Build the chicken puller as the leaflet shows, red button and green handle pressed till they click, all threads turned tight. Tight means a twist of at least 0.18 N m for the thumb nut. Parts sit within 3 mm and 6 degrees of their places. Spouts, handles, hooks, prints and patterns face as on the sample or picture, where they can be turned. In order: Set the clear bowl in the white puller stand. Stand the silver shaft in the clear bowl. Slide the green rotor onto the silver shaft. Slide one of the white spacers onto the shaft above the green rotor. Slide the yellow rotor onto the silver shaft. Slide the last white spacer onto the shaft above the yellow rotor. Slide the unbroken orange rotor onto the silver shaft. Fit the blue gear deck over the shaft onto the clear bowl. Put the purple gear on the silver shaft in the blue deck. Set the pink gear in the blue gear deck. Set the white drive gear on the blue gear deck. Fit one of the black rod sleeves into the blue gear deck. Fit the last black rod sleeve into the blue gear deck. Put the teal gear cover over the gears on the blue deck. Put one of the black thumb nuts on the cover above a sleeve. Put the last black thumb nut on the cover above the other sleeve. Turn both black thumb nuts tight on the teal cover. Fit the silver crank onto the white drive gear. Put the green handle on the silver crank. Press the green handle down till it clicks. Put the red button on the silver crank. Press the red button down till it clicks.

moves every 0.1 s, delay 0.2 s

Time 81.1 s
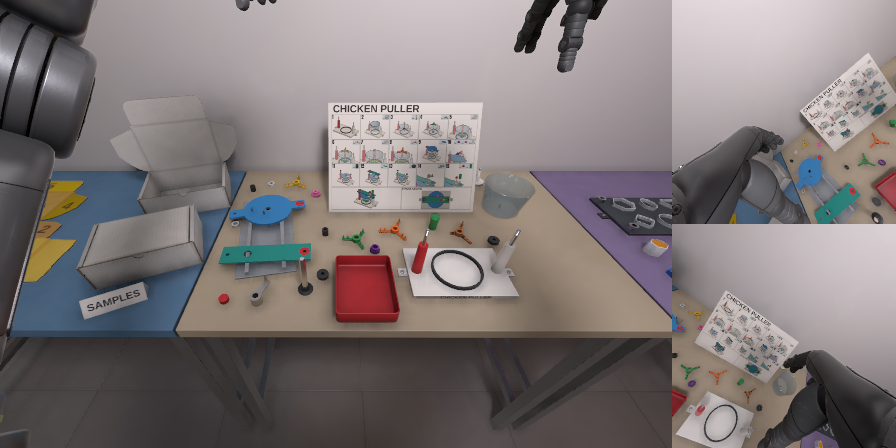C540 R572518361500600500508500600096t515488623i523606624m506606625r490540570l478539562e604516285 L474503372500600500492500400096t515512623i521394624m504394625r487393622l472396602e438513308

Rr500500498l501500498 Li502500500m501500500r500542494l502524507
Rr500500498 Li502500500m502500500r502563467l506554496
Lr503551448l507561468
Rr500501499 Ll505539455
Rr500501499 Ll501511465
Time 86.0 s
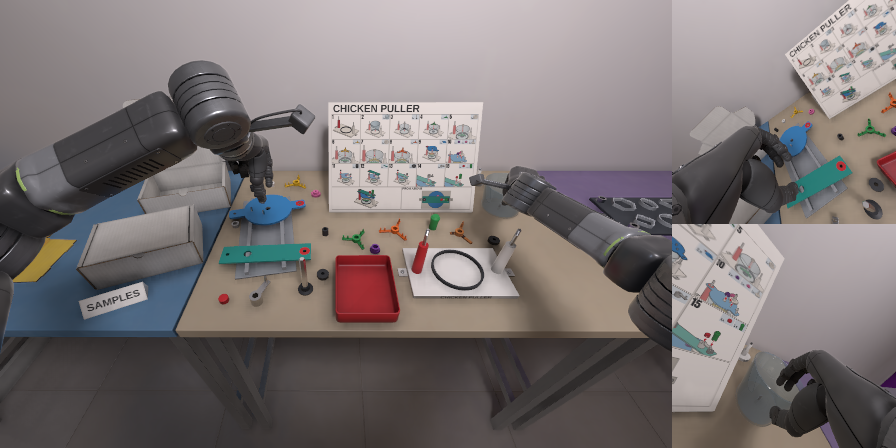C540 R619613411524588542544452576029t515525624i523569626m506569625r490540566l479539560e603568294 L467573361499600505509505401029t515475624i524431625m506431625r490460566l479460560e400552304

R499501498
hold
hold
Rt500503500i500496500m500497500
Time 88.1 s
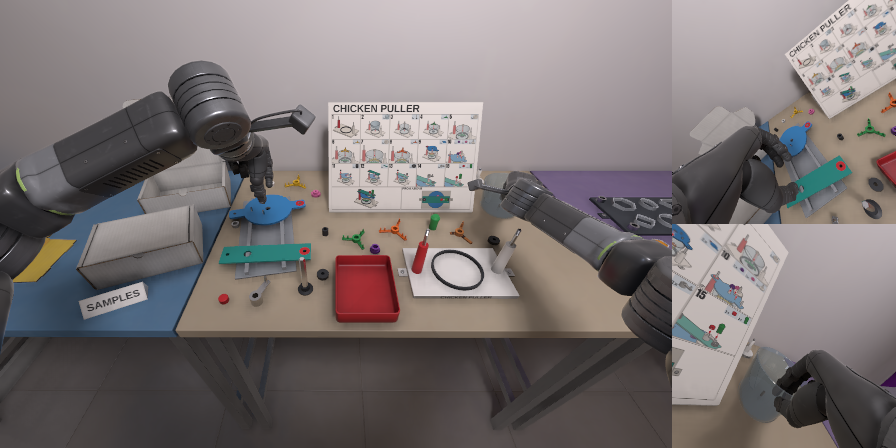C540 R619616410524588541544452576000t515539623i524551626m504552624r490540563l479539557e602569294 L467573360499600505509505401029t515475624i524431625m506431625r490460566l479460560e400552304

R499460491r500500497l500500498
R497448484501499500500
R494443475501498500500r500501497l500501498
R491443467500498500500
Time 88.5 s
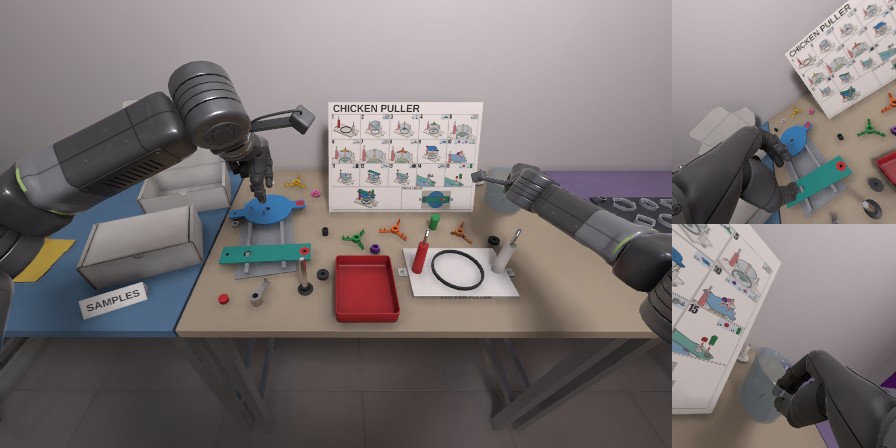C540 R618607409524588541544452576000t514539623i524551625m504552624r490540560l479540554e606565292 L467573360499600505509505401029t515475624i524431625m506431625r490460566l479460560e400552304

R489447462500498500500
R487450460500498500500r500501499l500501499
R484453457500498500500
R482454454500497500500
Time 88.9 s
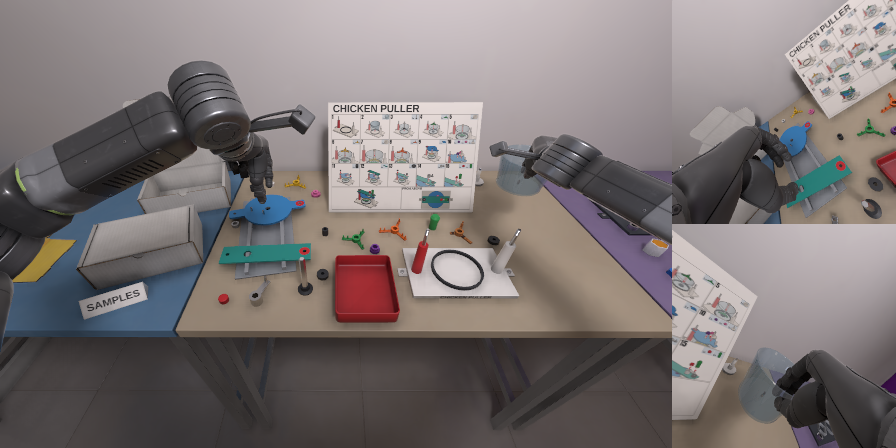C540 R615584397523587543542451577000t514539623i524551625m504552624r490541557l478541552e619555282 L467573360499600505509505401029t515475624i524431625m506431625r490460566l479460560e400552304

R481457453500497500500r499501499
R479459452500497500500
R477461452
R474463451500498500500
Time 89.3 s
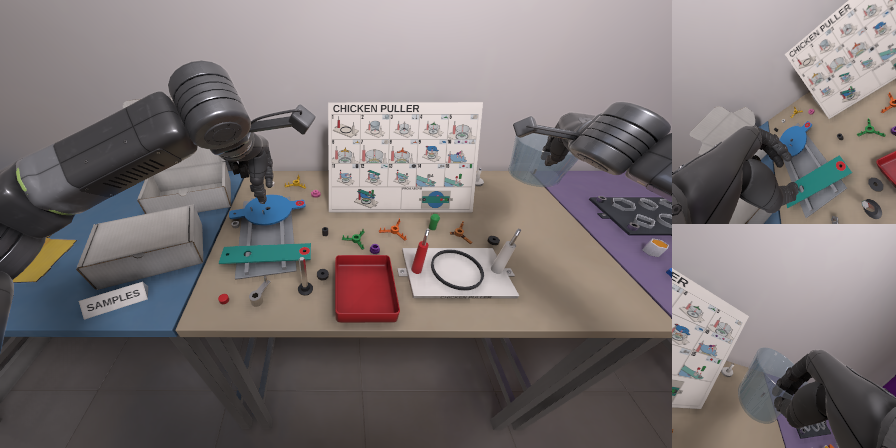C540 R607564376522587544539451578000t514539623i524551625m504552624r490542556l478542551e629547267 L467573361499600505509505401029t515475624i524431625m506431625r490460566l479460560e400552304

R471465451500497500500
R467469451500497500500
R462474453500497501500
R457482458
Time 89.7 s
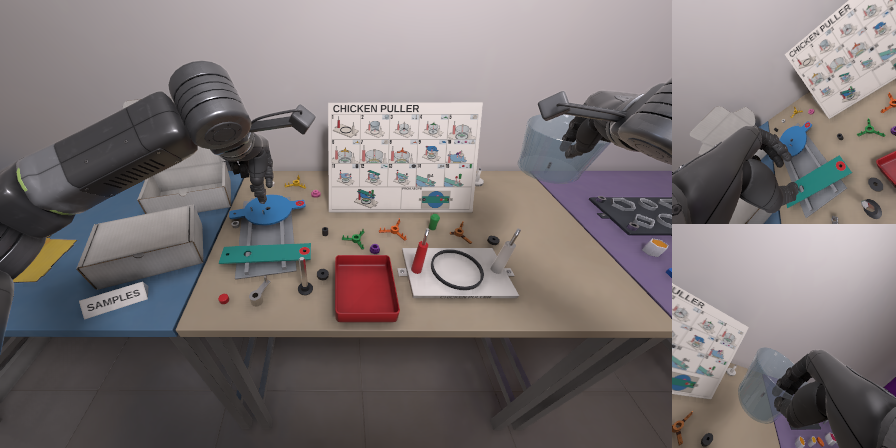C540 R598551358520587545536451579000t514539623i524551625m504552624r490542556l478542551e632544261 L467573361499600505509505401029t515475624i524431625m506431625r490460566l479460560e400552304

R453499470499498500500
R453518484499498500500e487493524
R461538499500498500500i495481491m501487493r500501500e488503524
R473550509500498500500
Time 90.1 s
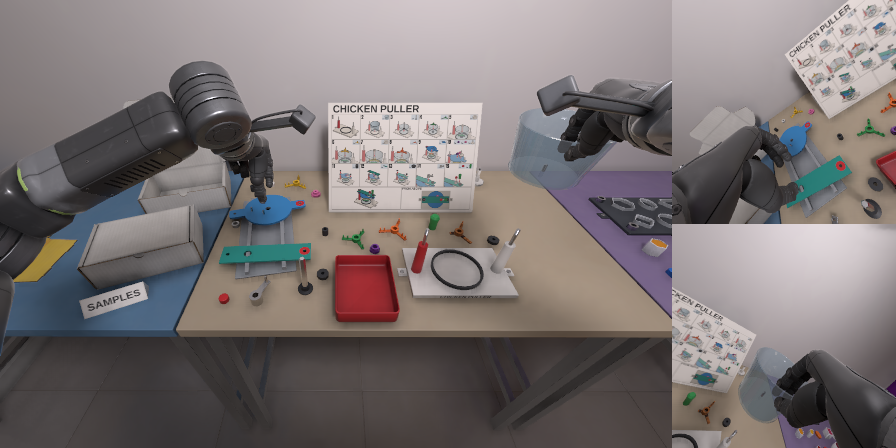C540 R582544342519587546534450580000t514539623i524551625m504552624r490542556l478542551e630539263 L467573361499600505509505401029t515475624i524431625m506431625r490460566l479460560e400552305

R483559513
R490561511500498500500
R496563506
R498559501
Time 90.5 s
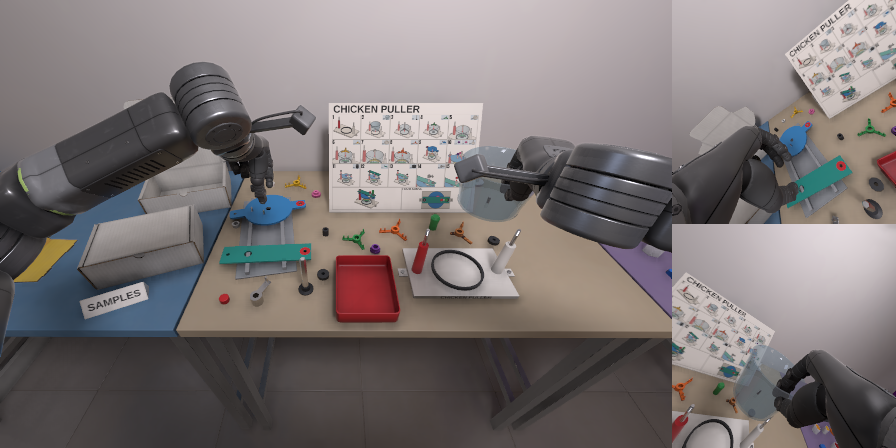C540 R569564344517587546532451581000t514539623i523549625m509553625r490543556l478542551e626544272 L467574361499600505509505401029t515475624i524431625m506431625r490460566l479460560e400552304

R499546499t506531484i496483491
R499531499e498509502
R499525500e498485505
R498524499e492463512
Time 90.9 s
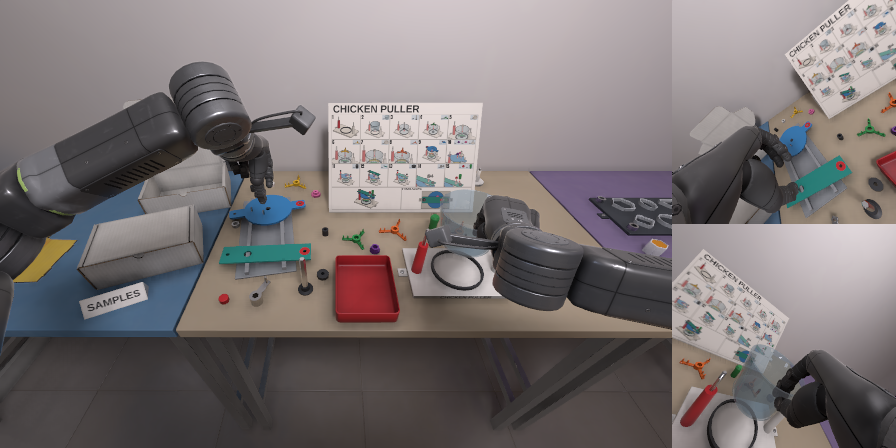C540 R568589345517587546531451582000t514539623i523549625m509553625r490543556l478542551e626556273 L467573361499600505509505401029t515475624i524431625m506431625r490460566l479460560e400552304

R498523499500499501500e484450516
R499524499e474446521
R502522498500501500500e468452523
R503515498t507531484m496486491e475471517
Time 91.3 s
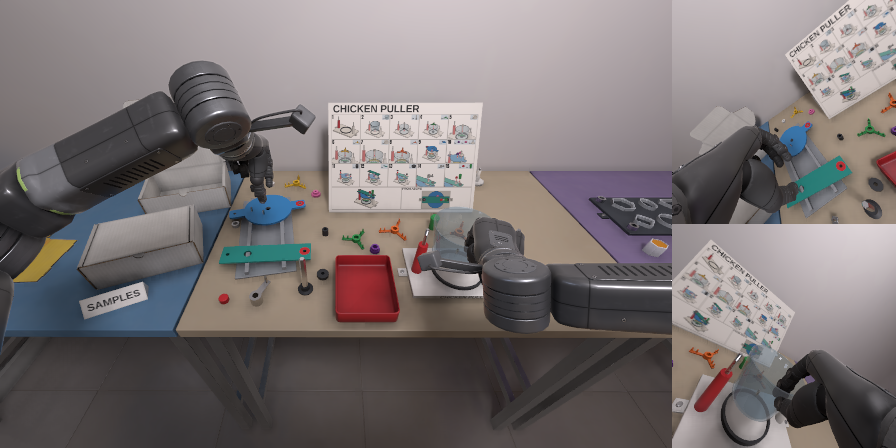C540 R567600346516587546530451582000t514539623i523550625m509553625r490543556l478542551e622543278 L467573361499600505509505401029t515475624i524431625m506431625r490460566l479460560e400552304

R502507498e486487509
R501502498e493495504
Re498498501
hold
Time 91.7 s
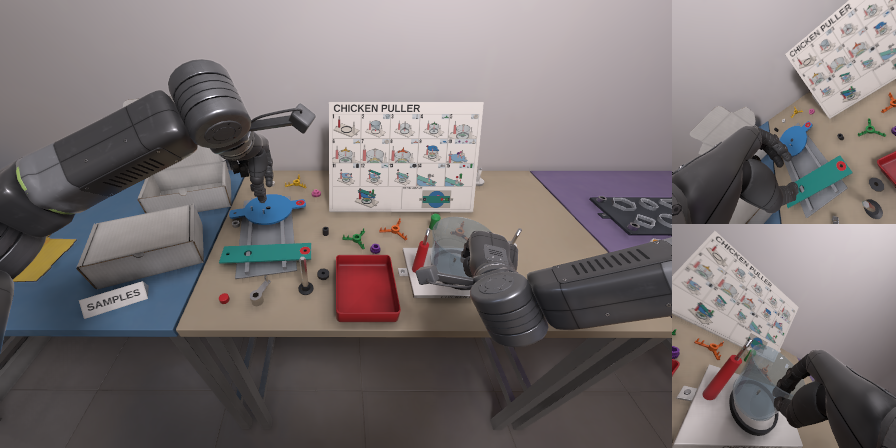C540 R568607345516587546531451582000t515539623i523550625m508553625r490543556l478542551e613530284 L467573361500600505509505401029t515475624i524431625m506431625r490460566l479460560e400552304

hold
hold
hold
R500499499
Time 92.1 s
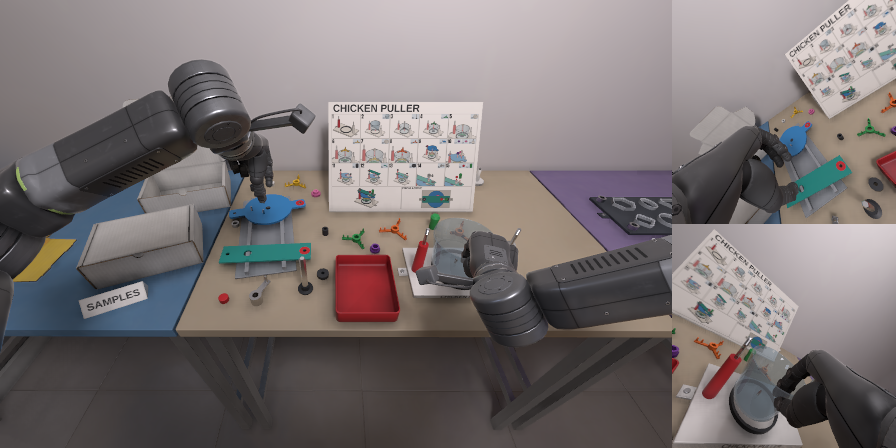C540 R568607345516587546531451582000t515539623i523550625m507553624r490543556l478542551e612529285 L467573361499600505509505401029t515475624i524431625m506431625r490460566l479460560e400552304

hold
R500499499
hold
Rt508531484i496484492
R500499499501500499500
hold
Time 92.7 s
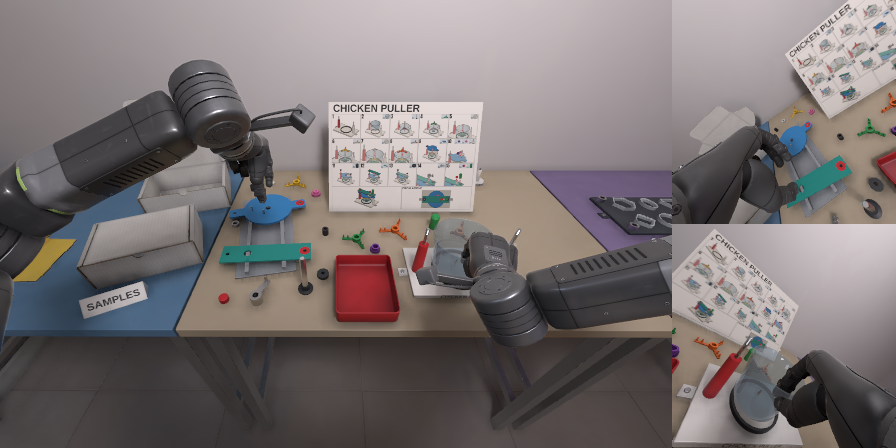C540 R568607345516587546531451582000t515539623i523550625m507553624r490543556l478542551e612529285 L467573361499600505509505401029t515475624i524431625m506431625r490460566l479460560e400552304

hold
hold
R502500499e495493502
R504501499500500501500e492488502
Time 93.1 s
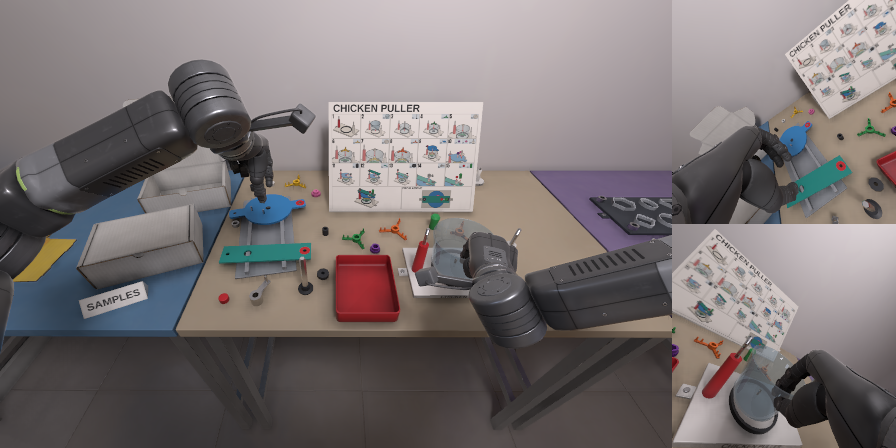C540 R568608346517587546530451581000t515539623i525550625m508553624r490543556l478542551e612529285 L467573361499600505509505401029t515475624i524431625m506431625r490460566l479460560e400552304

R506501500e496491500
R505500500
R504501499499501500500
R501502499
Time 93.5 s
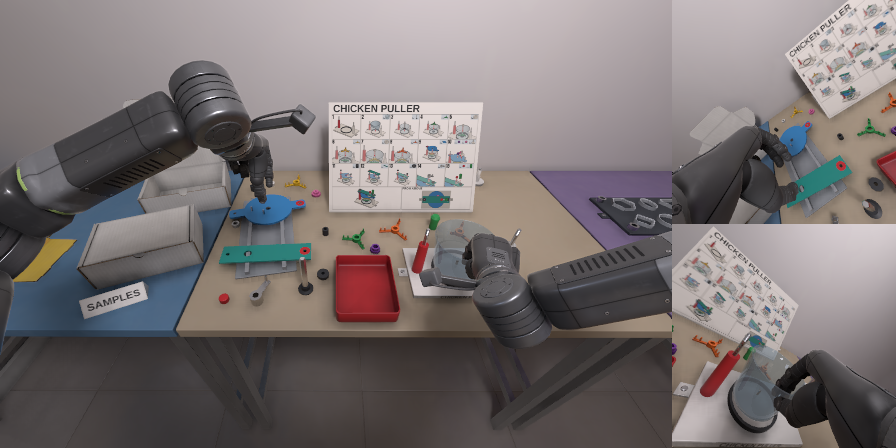C540 R570609346516587546531451582000t515539623i525550625m508553624r490543556l478542551e610527285 L467573361500600505509505401029t515475624i524431625m506431625r490460566l479460560e400552304

R499503499t509531483m497485491
R498503499
R499501499
hold
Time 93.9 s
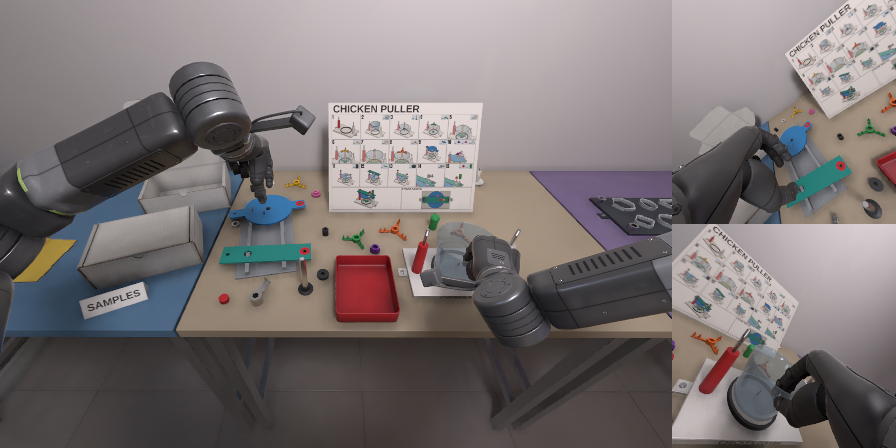C540 R570610346516588545532452582000t516539623i525550625m507553624r490543556l478542551e610527286 L467573361499600505509505401029t515475624i524431625m506431625r490460566l479460560e400552304

hold
R500494499
R500490499e506499494
R499487499e509501492
R500489498e508502493
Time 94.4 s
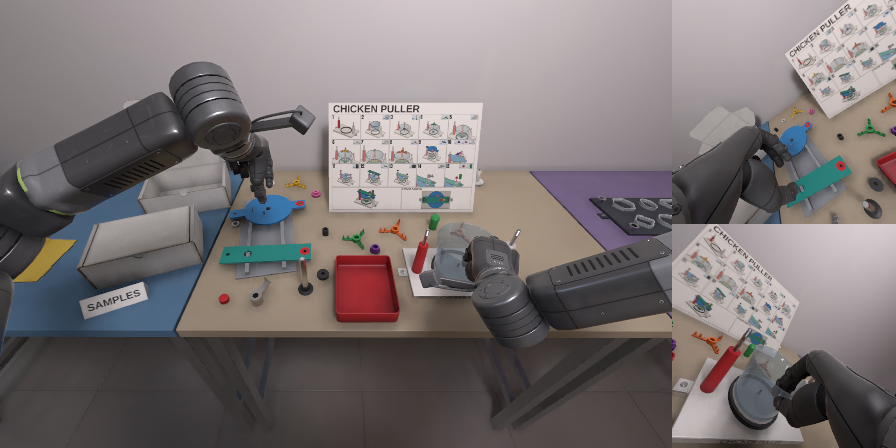C540 R570610346516588545532452582000t516539623i525550625m507553624r490543556l478542551e610527286 L467573361499600505509505401029t515475624i524431625m506431625r490460566l479460560e400552304

R500492499e504500496
Re501500499
hold
hold
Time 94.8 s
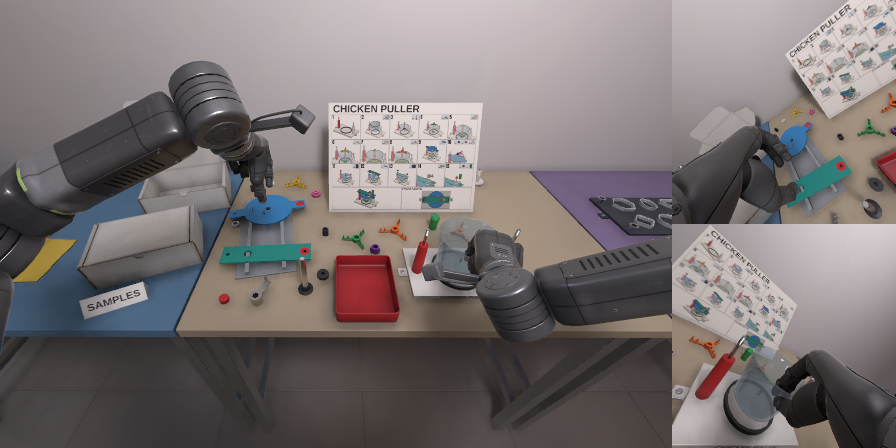C540 R570606346516588545532452582000t516539623i525550625m507552624r490543556l478542551e613527283 L467573361500600505509505401029t515475624i524431625m506431625r490460566l479460560e400552304

hold
hold
hold
R499501499500500499500e499504502
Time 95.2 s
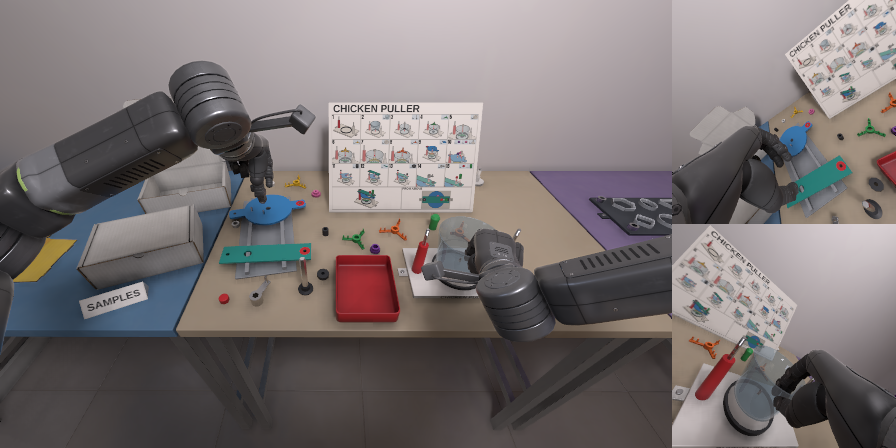C540 R570606346516588545532452582000t516539623i525550625m507552624r490543556l478542551e613527283 L467573361499600505509505401029t515475624i524431625m506431625r490460566l479460560e400552304

R498503499500501498500e500508504
R498504500e501511504
R498502500e502510502
R499502498500500500500e505509499
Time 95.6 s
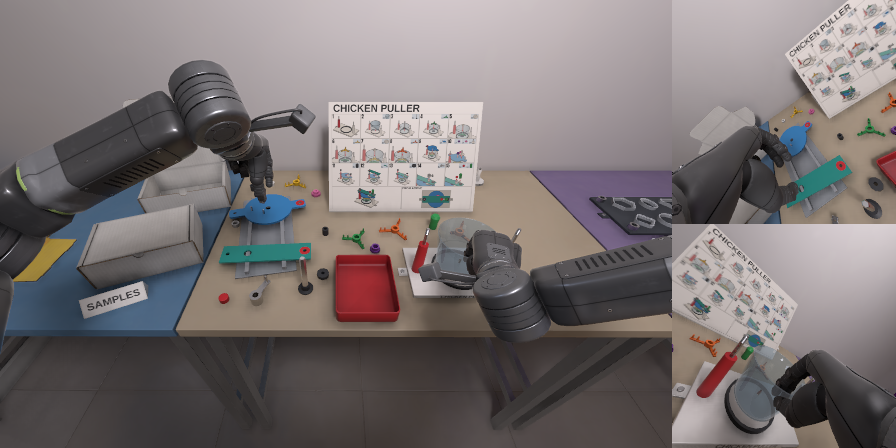C540 R570607346518588544531452582000t516539623i525550625m507552624r490543556l478542551e613529284 L467573361499600505509505401029t515475624i524431625m506431625r490460566l479460560e400552304

Re507509497
R501500498
hold
R501500500
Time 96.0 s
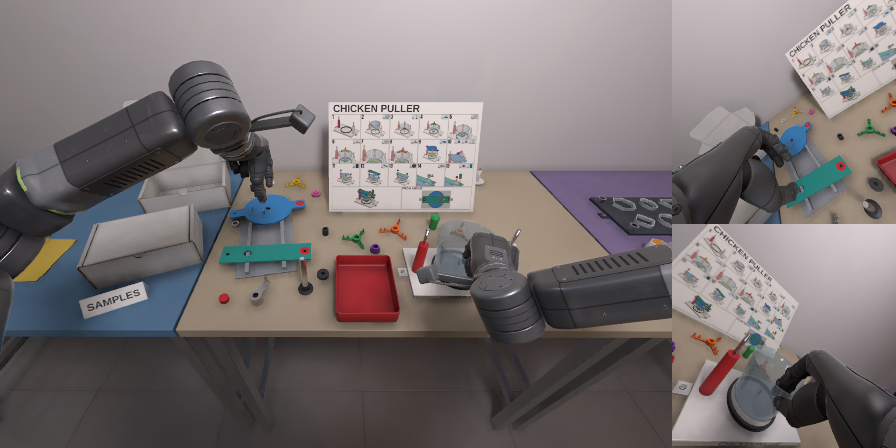C540 R570608346518588544532452582000t516539623i525550625m507552624r490543556l478542551e614533284 L467573361499600505509505401029t515475624i524431625m506431625r490460566l479460560e400552304

hold
R500500500
R499500500
R498500499
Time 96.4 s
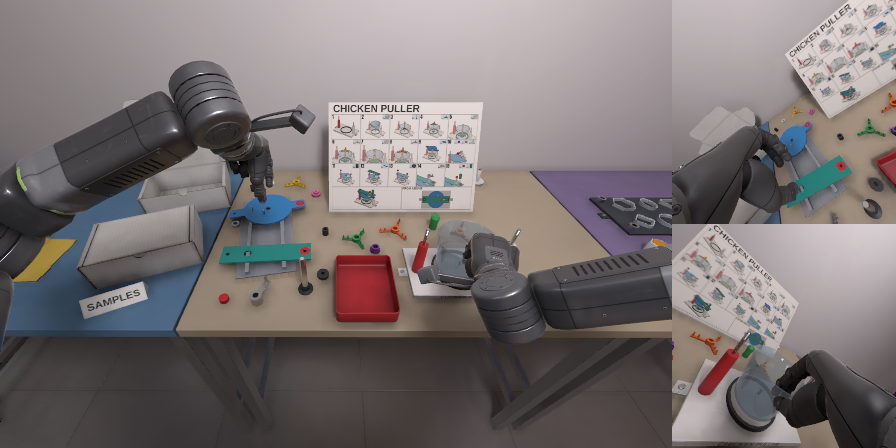C540 R570609346518588544532452582000t516539623i525550625m507552624r490543556l478542551e615534283 L467573361499600505509505401029t515475624i524431625m506431625r490460566l479460560e400552304

R498500498t509531484i494483492
R499500497e497497502
Re496495502
R501499498
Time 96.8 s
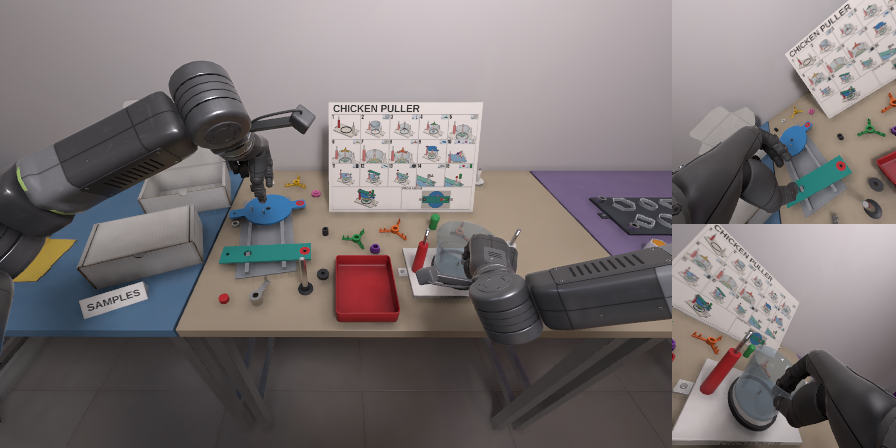C540 R569610346518588544532452582000t516539623i524551626m507552624r490543556l478542551e614534284 L467573361499600505509505401029t515475624i524431625m506431625r490460566l479460560e400552304

Ri495481491m498487492e498496501
R501500500
R500500501
Ri495480490m500490495
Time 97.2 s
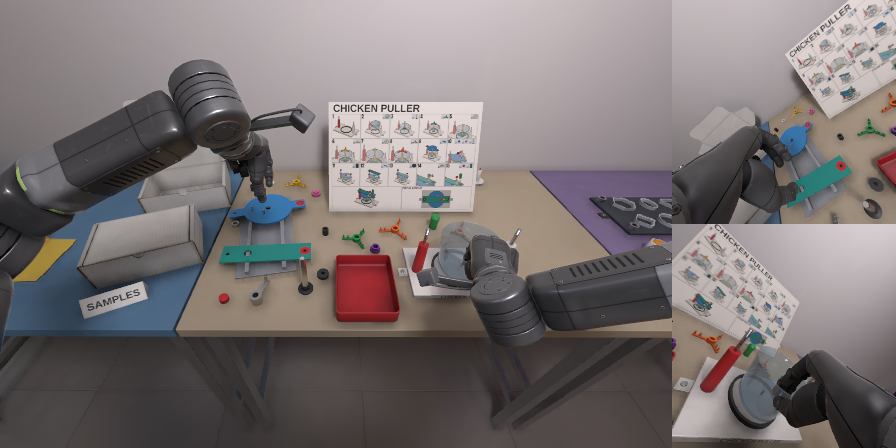C540 R570610346518588544532452582000t516539623i523551626m505551624r490543556l478542551e613532284 L467573361499600505509505401029t515475624i524431625m506431625r490460566l479460560e400552304

R499499500
R498499499
R498500498
R500500498e497497502
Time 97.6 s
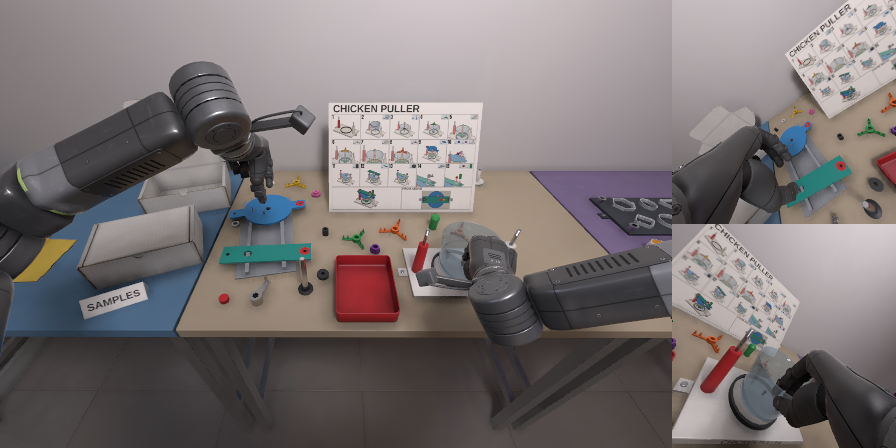C540 R570611346518588544532452582000t516539623i524551626m504551624r490543556l478542551e613532285 L467573361499600505509505401029t515475624i524431625m506431625r490460566l479460560e400552304

R501500498e496495502
hold
R500499499
hold
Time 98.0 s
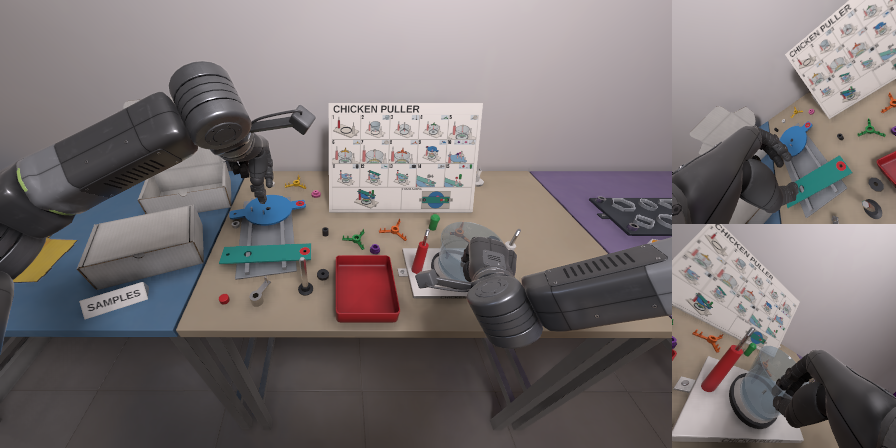C540 R570611346518588544532452582000t516539623i525551626m504551624r490543556l478542551e612532286 L467573361499600505509505401029t515475624i524431625m506431625r490460566l479460560e400552304

hold
R500495499
R500490499e506500494
R500487499t507532484m501491495e509502492
R500488499e508502493
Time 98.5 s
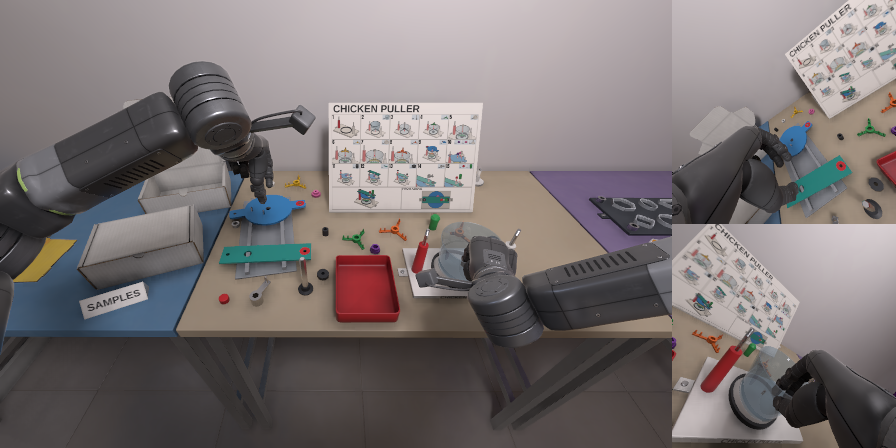C540 R570609346518588544531452582000t516539623i525551626m504551624r490543556l478542551e612531285 L467573361500600505509505401029t515475624i524431625m506431625r490460566l479460560e400552304

R499492499e503500497
hold
hold
hold
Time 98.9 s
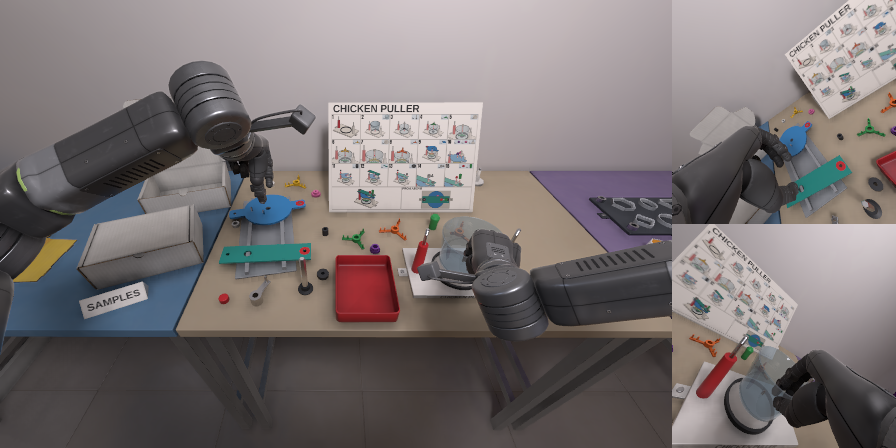C540 R570607346518588544531452582000t516539624i524551626m504551624r490543556l478542551e614531283 L467573361499600505509505401029t515475624i524431625m506431625r490460566l479460560e400552304

hold
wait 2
R498499500499500500500e502503500
R496500501497500500500e501505501
R496501501497500500500e501506501
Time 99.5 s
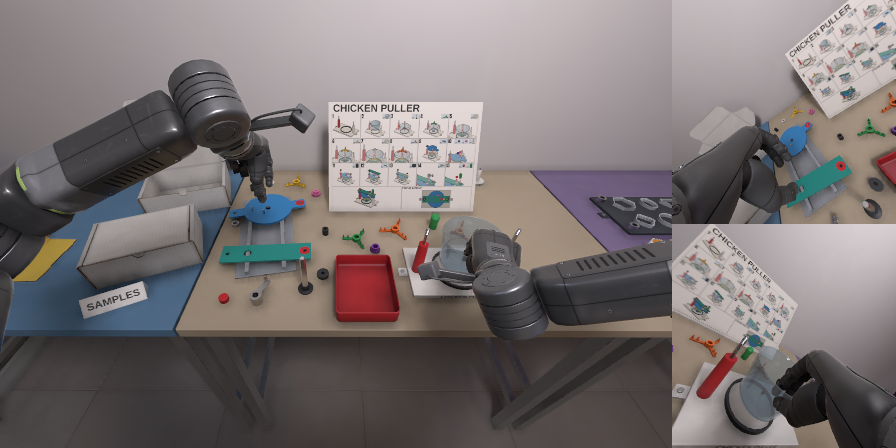C540 R569607346518588544531452582000t516539624i524551626m504551624r490543556l478542551e614531283 L467573361499600505509505401029t515475624i524431625m506431625r490460566l479460560e400552304

R495501500497500501500e501506501
R497501499e502507500
R498501499e502508500
R500502498t507532484i493480490e504510499
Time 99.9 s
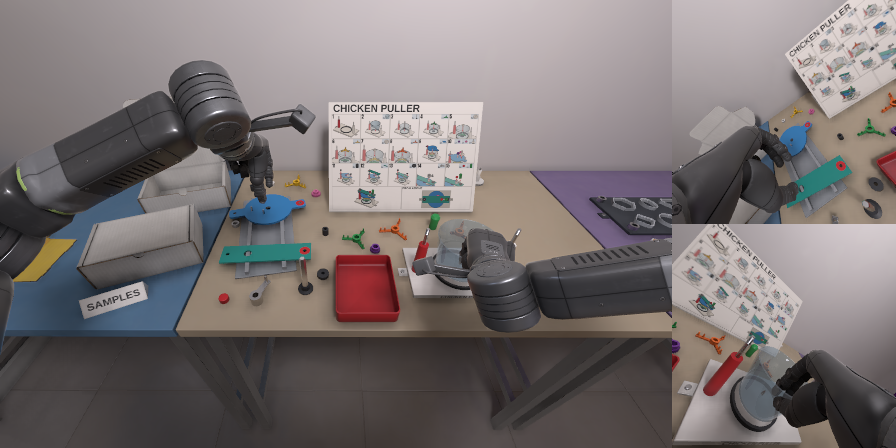C540 R568608346517590539532457584000t516539624i524550626m504551624r490543556l478542551e615534283 L467573361499600505509505401029t515475624i524431625m506431625r490460566l479460560e400552304

R501500499e504509498
R502499500e503505498
R501500501
R499499501
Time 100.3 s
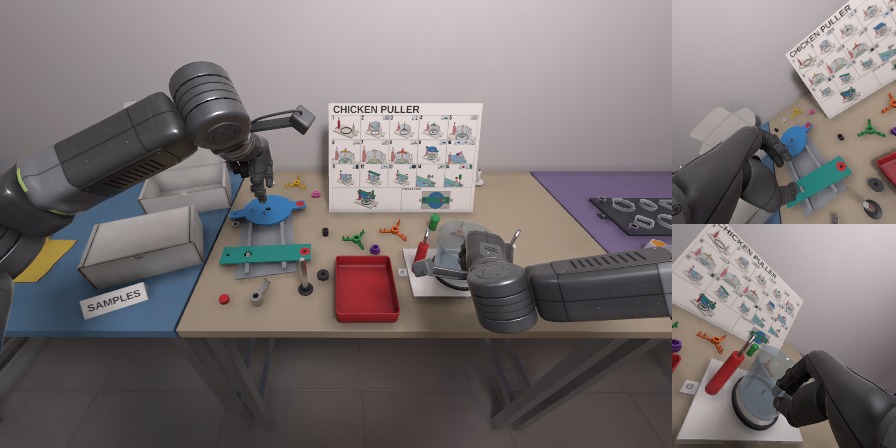C540 R568609347517590539532457584000t516539624i524550625m504551624r490543556l478542551e616537283 L467573361500600505509505401029t515475624i524431625m506431625r490460566l479460560e400552304

R498500500
R498500498
R498500498
R499500497
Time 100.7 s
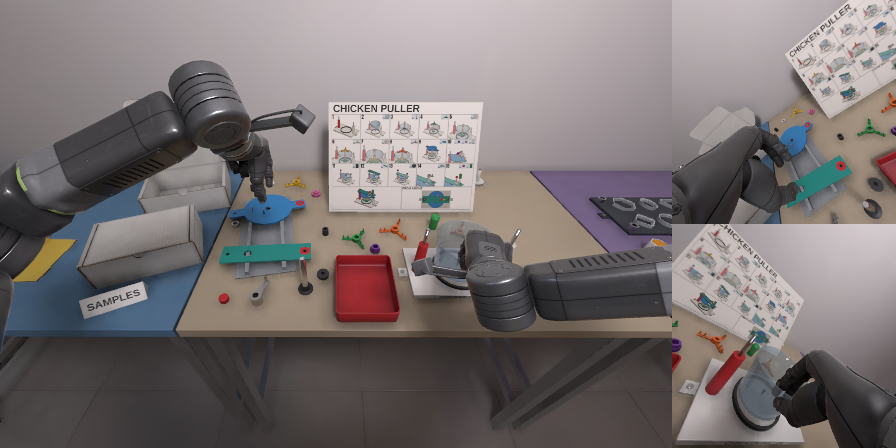C540 R568609347517590539532457584000t516539624i524550625m504551624r490543556l478542551e616538283 L467573361499600505509505401029t515475624i524431625m506431625r490460566l479460560e400552304

R500500497
R502499498
R502499499t506532483i493480489m501491495
R502500500
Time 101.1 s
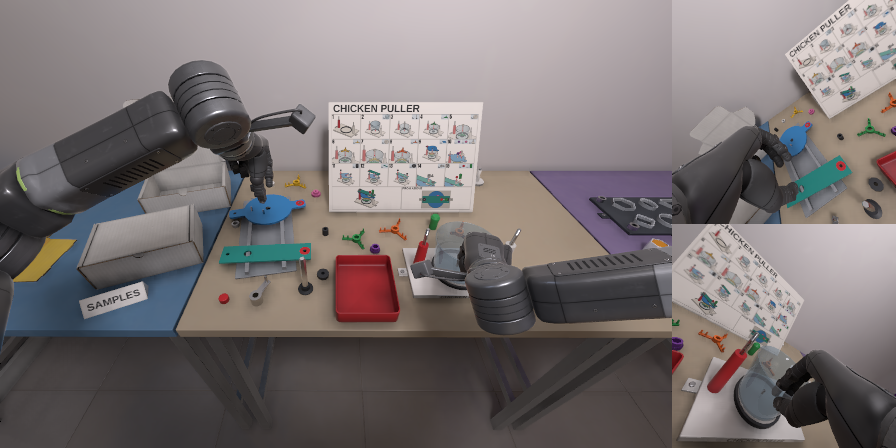C540 R567610346517590539532457584000t515539624i524550625m504551624r490543556l478542551e616538283 L467573361499600505509505401029t515475624i524431625m506431625r490460566l479460560e400552304

R500500501
R498500501
hold
R498500499
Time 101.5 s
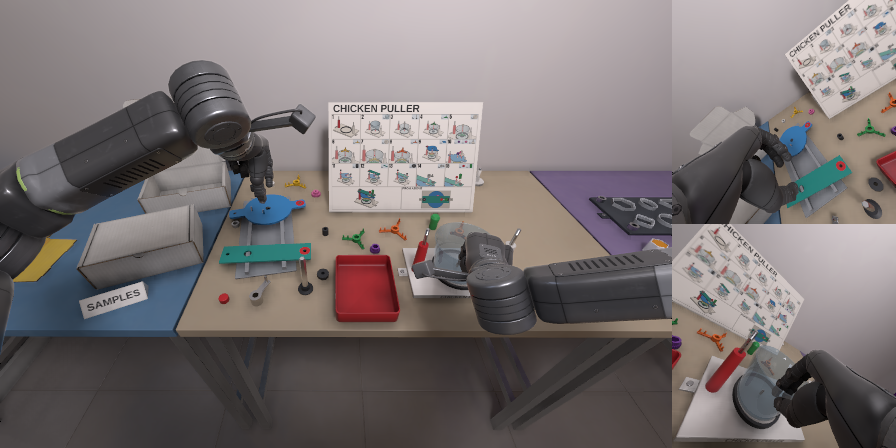C540 R568610347517590539532457584000t515539623i524550625m505552625r490543556l478542551e617539283 L467573361499600505509505401029t515475624i524431625m506431625r490460566l479460560e400552304

R498500498
R499500497
R500500497
hold
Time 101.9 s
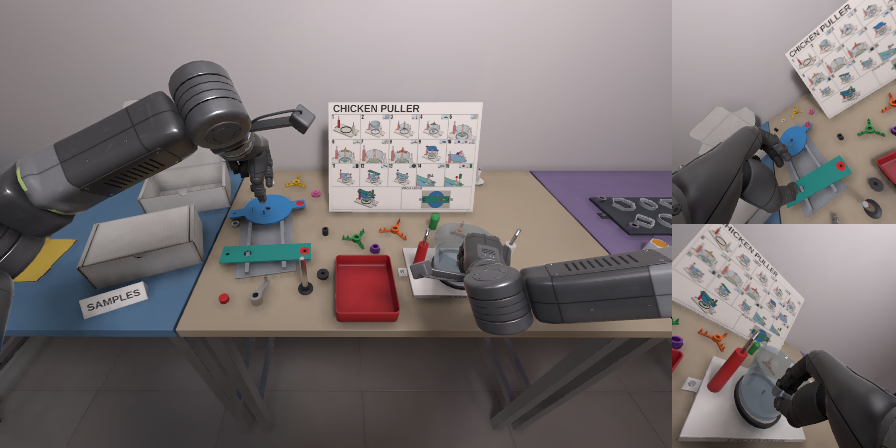C540 R568611347517590539532457584000t515539623i524550625m505552624r490543556l478542551e616539284 L467573361499600505509505401029t515475624i524431625m506431625r490460566l479460560e400552304

R500500500
hold
hold
Ri493479489
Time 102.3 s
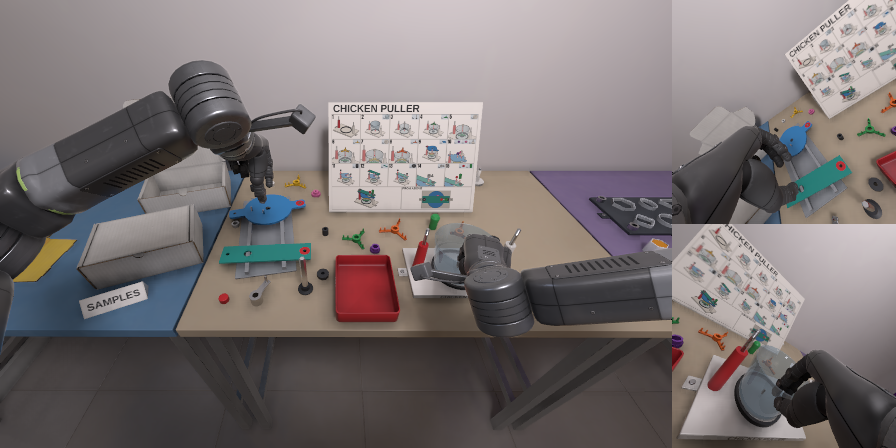C540 R568611347517590539532457584000t515539623i524550625m505552624r490543556l478542551e616539284 L467573361499600505509505401029t515475624i524431625m506431625r490460566l479460560e400552304

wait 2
R499494499
R499490499
R500487499
R500488499
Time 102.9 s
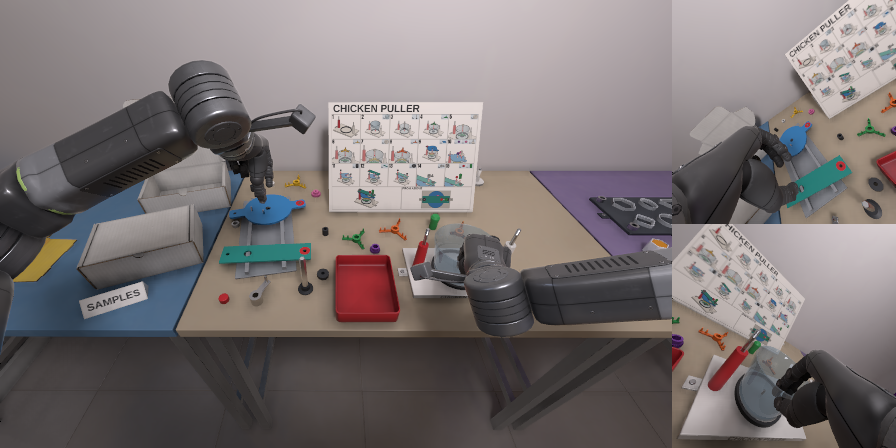C540 R568611347517590539532457584000t515539623i524550625m505552624r490543556l478542551e616539283 L467573361499600505509505401029t515475624i524431625m506431625r490460566l479460560e400552304

hold
R500497499
hold
hold
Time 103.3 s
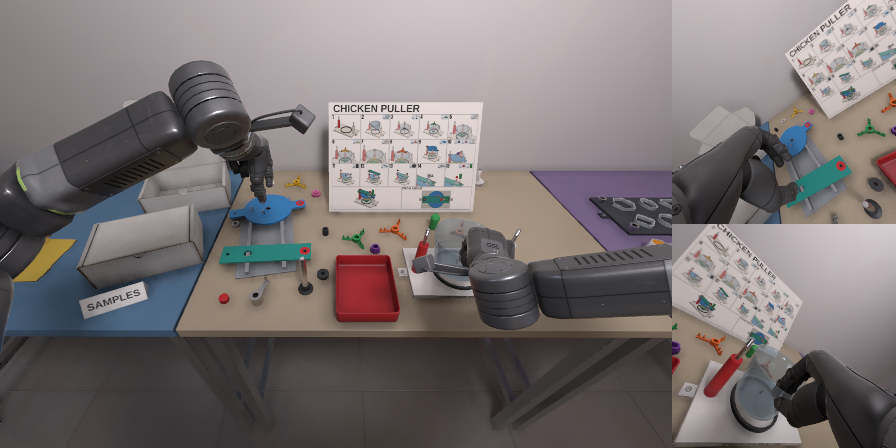C540 R568607347517590539532457584000t515539623i524550625m505552625r490543556l478542551e617537282 L467573361499600505509505401029t515475624i524431625m506431625r490460566l479460560e400552304

hold
hold
hold
R501499498501500500500
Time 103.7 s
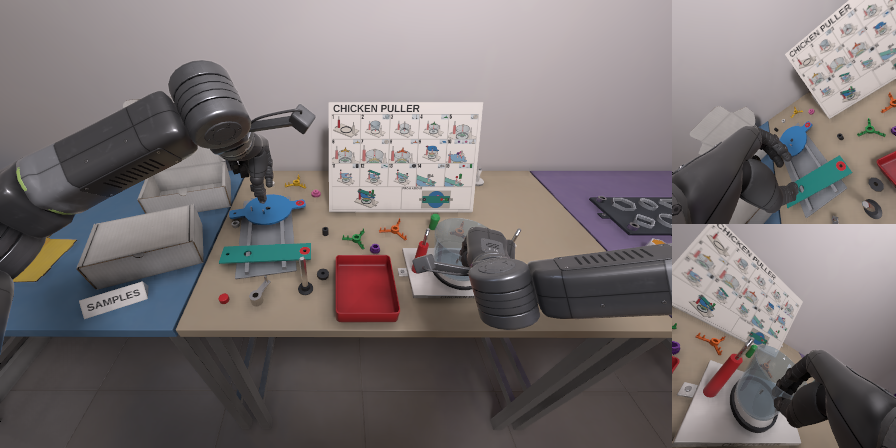C540 R568607347517590539532457584000t515539623i524550625m505552625r490543556l478542551e617537282 L467573361499600505509505401029t515475624i524431625m506431625r490460566l479460560e400552304

R503501498502500500500
R504502497
R504502497502500501500
R502501497
R500502497
